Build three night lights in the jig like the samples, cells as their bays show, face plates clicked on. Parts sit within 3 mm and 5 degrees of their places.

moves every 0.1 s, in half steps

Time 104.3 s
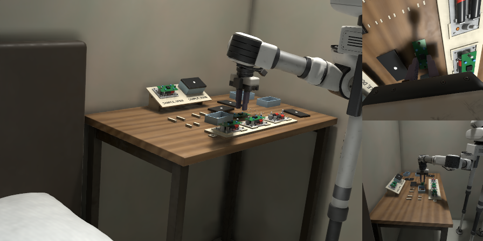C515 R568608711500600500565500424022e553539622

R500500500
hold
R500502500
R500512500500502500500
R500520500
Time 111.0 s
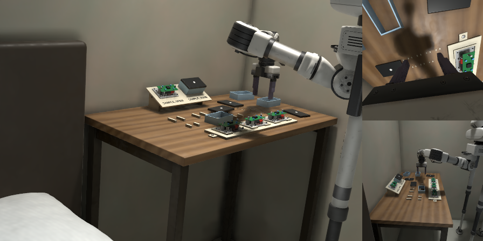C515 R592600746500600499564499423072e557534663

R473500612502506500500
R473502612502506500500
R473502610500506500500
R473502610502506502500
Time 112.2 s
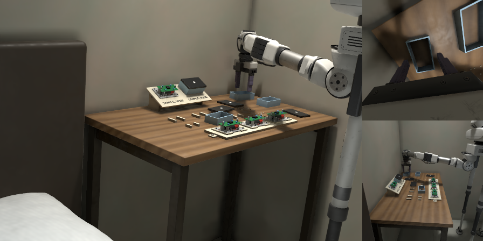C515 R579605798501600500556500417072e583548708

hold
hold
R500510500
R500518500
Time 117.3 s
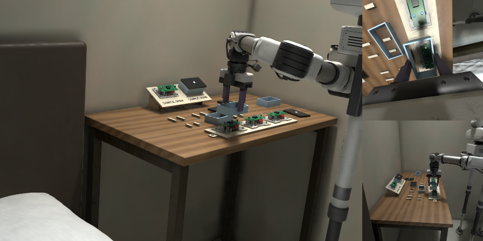C515 R553596659500600501570501428057e581538573

R492516468
R498510488
hold
R500500500
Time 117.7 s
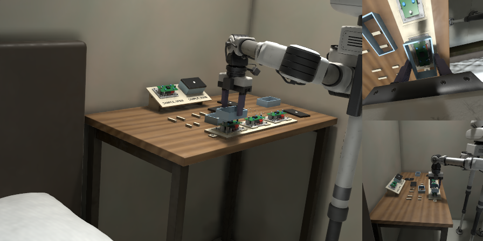C515 R552598655500600500570500429057e584539570

hold
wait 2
R500510500
R500520500
R500526500
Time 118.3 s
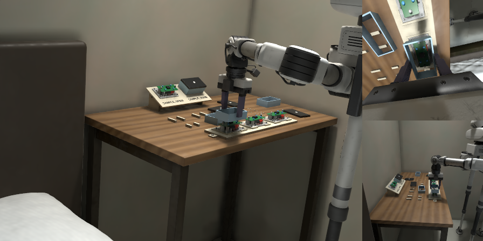C515 R552600655500600500571500429057e584540570

R500524502
R500524500
R500524500
R500526500
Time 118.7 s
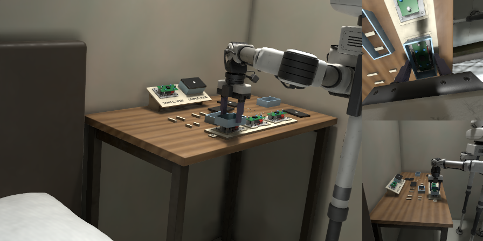C515 R552605655500600500571500429057e583543570

R500524500
R500518500
R500512500
hold
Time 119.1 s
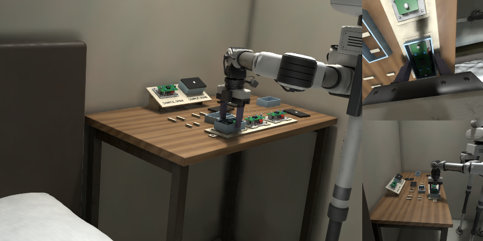C515 R552609655500600500570500429057e582544570

hold
hold
R502500500500498502500
R502502500
hold
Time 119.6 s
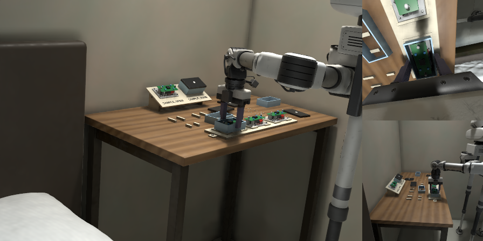C515 R552609655500600500571500430057e583544570

hold
R500504500500500500515
hold
hold
hold
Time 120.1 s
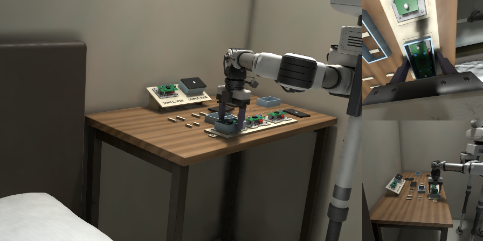C515 R553610655500600500571500429071e583545570

hold
R500498500
R500486500
R500466500
R496450518500498500500
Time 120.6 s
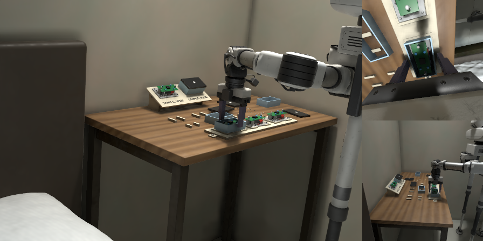C515 R553607655500600500571500430072e583543570

R489444552500496500500
R481454586500494500500
R477474604500494500500
R477498610500492500500
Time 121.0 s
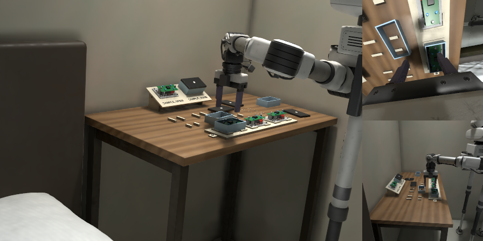C515 R550598667500600500573500432072e573537582

R477518608500492500500
R481530588500494500500
R487538556500496500500
R494534526
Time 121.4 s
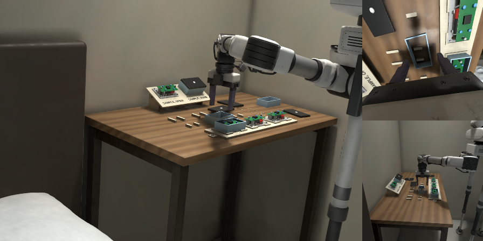C515 R545603687500600499576499435072e561538598

hold
R500506500
hold
hold
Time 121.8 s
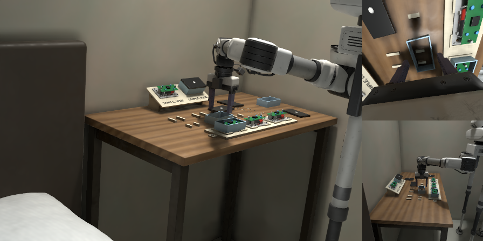C515 R545605688500600500577500436072e561540599

R500510500
R500520500
R500526500
R498522500
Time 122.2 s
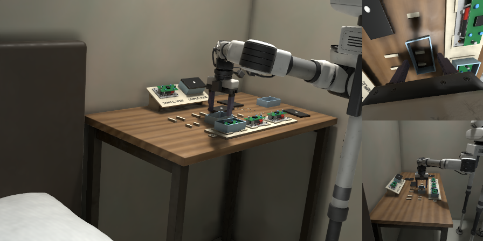C515 R545609688500600500576500436072e560541599

R500520500
R500518500
R500514500
R500510500
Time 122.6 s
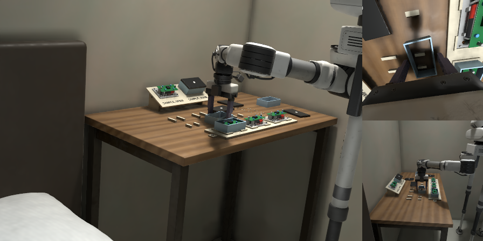C515 R545612688500600500576500436072e560543599

R500506500
hold
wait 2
R500500500500500500482
hold
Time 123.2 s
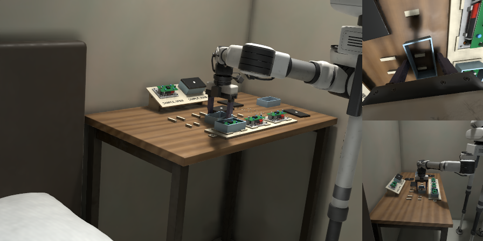C515 R545613688500600500576500436072e560543599

hold
hold
hold
hold
R500490500500500500496
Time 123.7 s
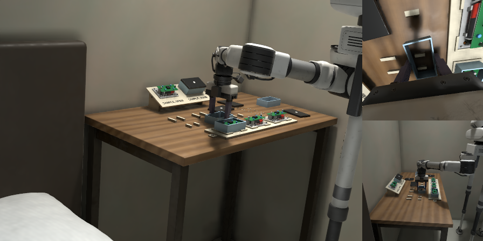C515 R545613688500600500576500436057e560543599

R500472500
R504448500
R512426496500502500500
R532420490500504500500
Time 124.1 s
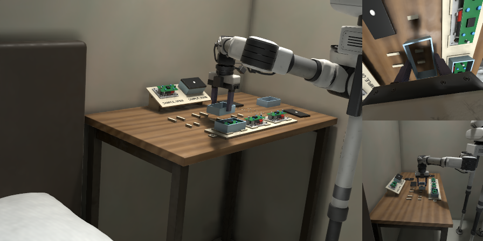C515 R546604688500600500576500435057e561539599

R558432485500506500500
R580456479500506500500
R594478477500506500500
R596496475500506500500
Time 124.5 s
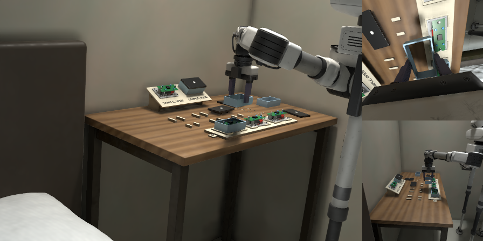C515 R561593684499600500574501432057e566533594

R594510477500506500500
R576522481
R548528489498504498500
R522524494
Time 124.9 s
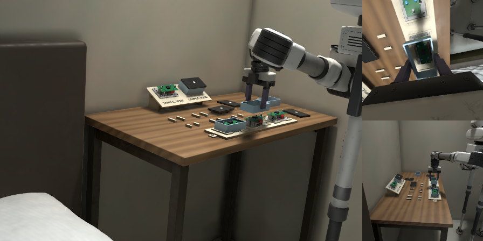C515 R576598680500600500571500430057e568532591

R508512498
hold
R500500500
hold
R500502500
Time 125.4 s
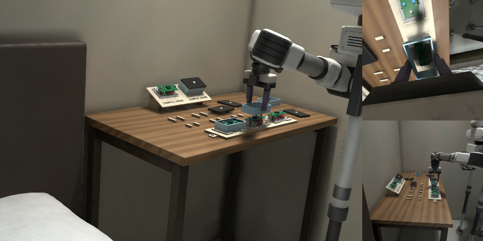C515 R577598680500600500571500429057e568533591

R500510500
R500520498
R500526500500502500500
R500526500
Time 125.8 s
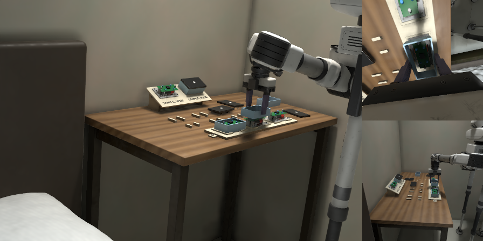C515 R577602680500600499570499429057e567534591

R500526500
R500524500
R500524500
R500524500
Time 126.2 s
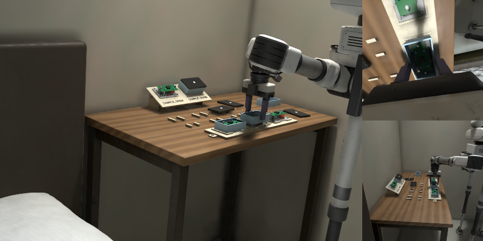C515 R577608680500600499570499429057e566536591

R500518500
R500512500
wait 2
R500502500500500500515
hold
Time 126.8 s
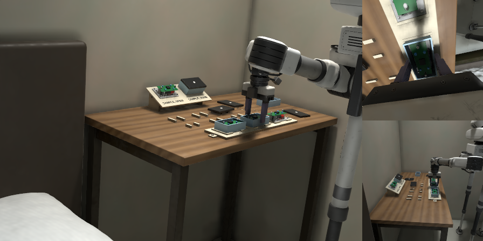C515 R577609680500600500570500429057e566538592

hold
hold
hold
hold
R500496500
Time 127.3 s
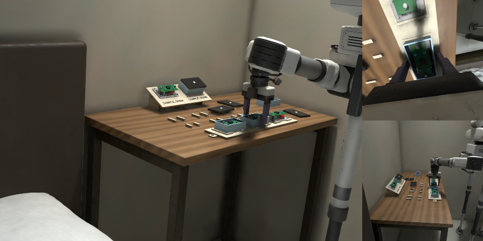C515 R577610680500600500570499429072e565538592

R500480500
R500460504
R508452530
R517454560
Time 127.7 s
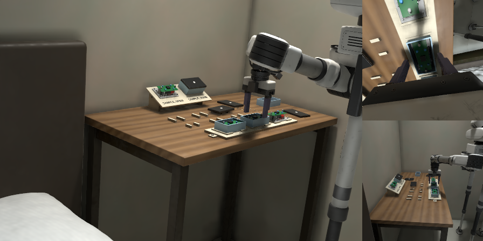C515 R578603682500600500570500429072e565535593

R527470588500500500500
R531484600
R533496606
R533498608
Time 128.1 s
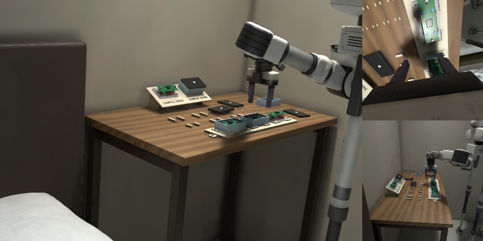C515 R583599701500600500570500429072e557530615

R533500608
R533500606
R531500606
R531500606
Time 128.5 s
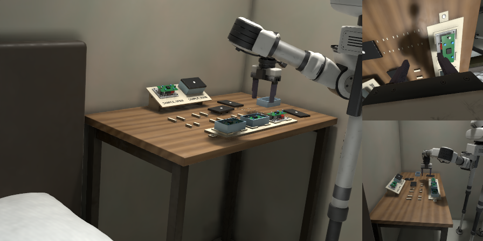C515 R590599723500600499570500429072e555529641

R533500606
R533500606
R533500608
R531500608
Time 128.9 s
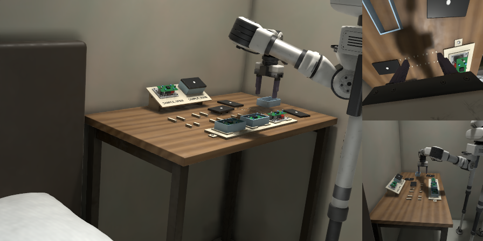C515 R596599742500600500570500429072e558530664

R533502606
R533506606500498500500
R531512602
R527520594
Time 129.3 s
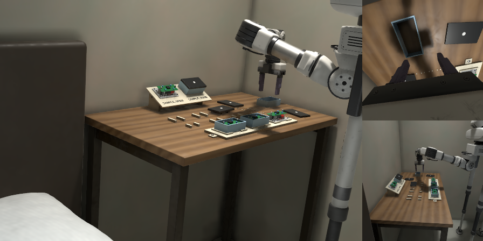C515 R603600766500600499571499430072e566534684

R519526570
R514528542
R504518518
R500508506
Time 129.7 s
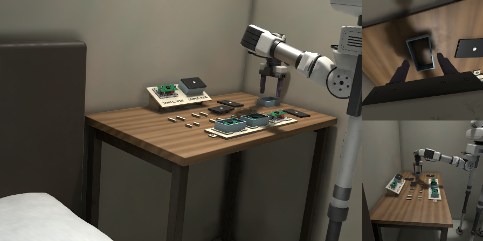C515 R606605777500600499571500430072e572538694

hold
hold
hold
R500510500
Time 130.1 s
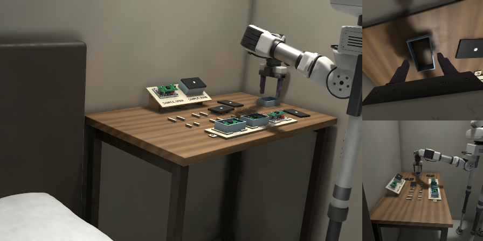C515 R606605777500600500571500430072e572538694

R500522500
R500528500
R500522500
R500518500
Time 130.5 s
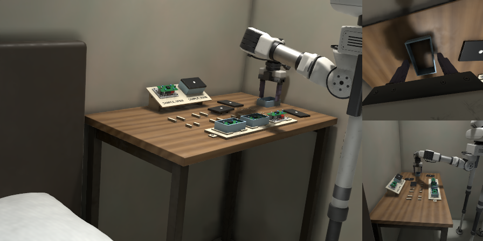C515 R606610777500600500571500430072e571540694

R500518500
R500516500
R500512500
hold
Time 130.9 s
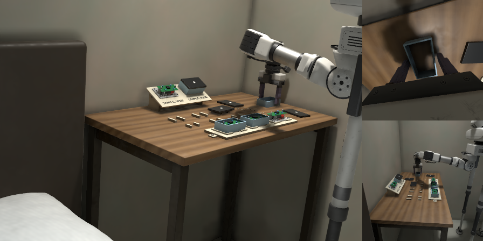C515 R606613777500600500571500430072e571541694

hold
hold
R500500500500500500482
hold
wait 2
